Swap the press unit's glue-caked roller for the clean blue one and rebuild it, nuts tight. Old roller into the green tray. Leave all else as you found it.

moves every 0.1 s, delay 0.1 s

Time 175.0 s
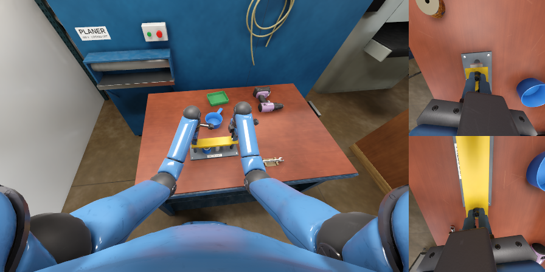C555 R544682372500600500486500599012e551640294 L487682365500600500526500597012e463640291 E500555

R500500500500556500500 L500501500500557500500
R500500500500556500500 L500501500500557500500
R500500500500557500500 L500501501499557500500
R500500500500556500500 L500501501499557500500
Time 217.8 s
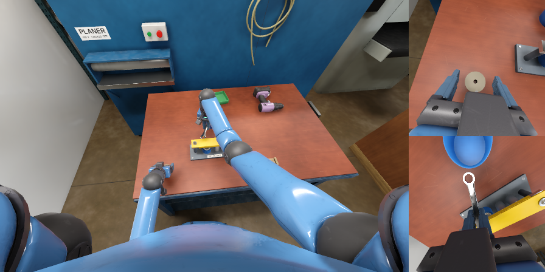C555 R502677387500600500594500466013e531619312 L447695335495577564600500508078e447651218 E500555

R487510498500511500500
R494513499
R499512500
R501507500
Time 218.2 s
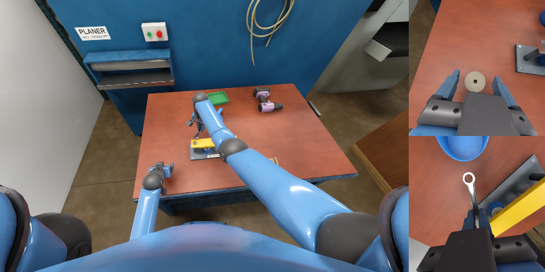C555 R496682386501600499588499453013e527616313 L447695335495577564600500508078e446651218 E500555

hold
hold
hold
R499499496
R499499492500501500500
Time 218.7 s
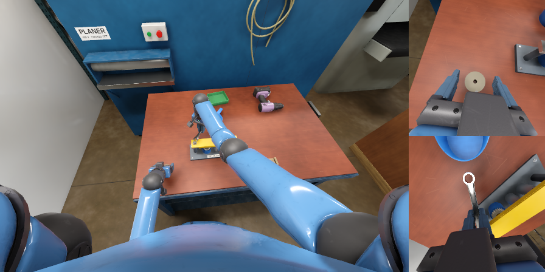C555 R497683386500600500588499453013e527616313 L447695335495577564600500508078e446651218 E500555

R499500494
R498500498
R497500498
hold
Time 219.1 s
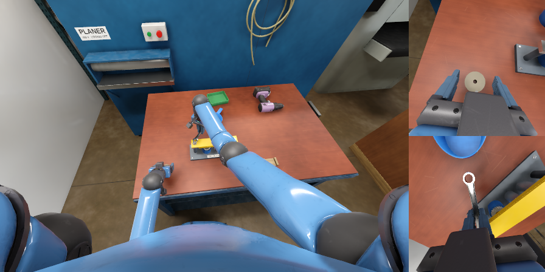C555 R496683384500600500588499452013e527618311 L447695335495577564600500508078e446651218 E500555

R498499496
R499499493
R499499492500502501500
R500500490499503500500
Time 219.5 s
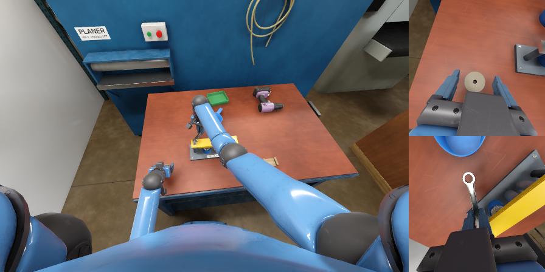C555 R496683383500600500588500452013e527620309 L447695335495577564600500508078e446651217 E500555

R501501489499505500500
R502501489499507500500
R503500491499508500500
R504499495500509500500
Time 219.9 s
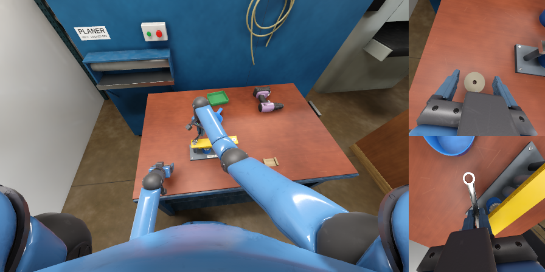C555 R497683380500600500583500445013e528624306 L446695335495577564600500508078e446651217 E500555

R503500497499506500500
R501500498499502500500
hold
hold
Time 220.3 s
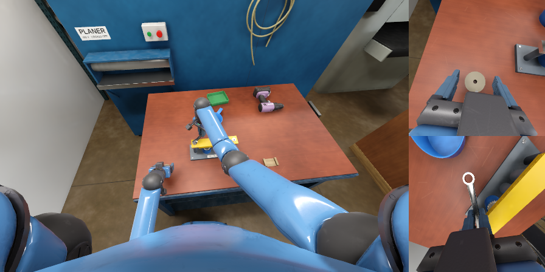C555 R498683379500600500579500438013e529625305 L447695335495577564600500508078e446651217 E500555

R506499494500513500500
R512499488500526500500
R513500485500530500500
R511500483499530499500
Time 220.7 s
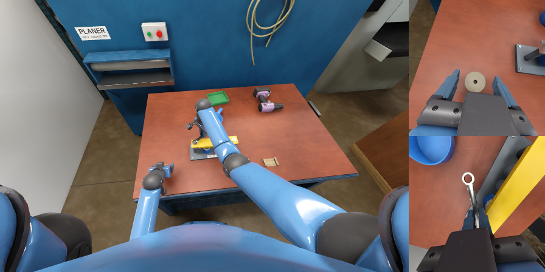C555 R500683377499600500566500425013e531628303 L447695335495577564600500508078e446651217 E500555

R509499482499530499500
R507499481499529499500
R505500481499529499500
R504500480499529499500
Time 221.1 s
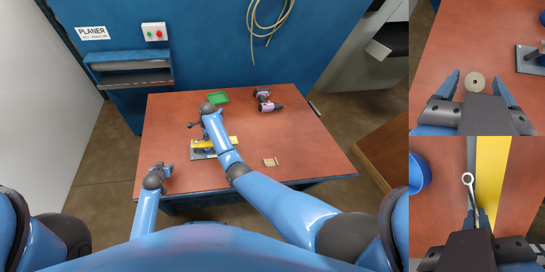C555 R504683370500600500529500404013e534634296 L447695335495577564600500508078e446651217 E500555

R502500480499528500500
R500500481499527500500
R498499481499526499500
R496500482499526499500
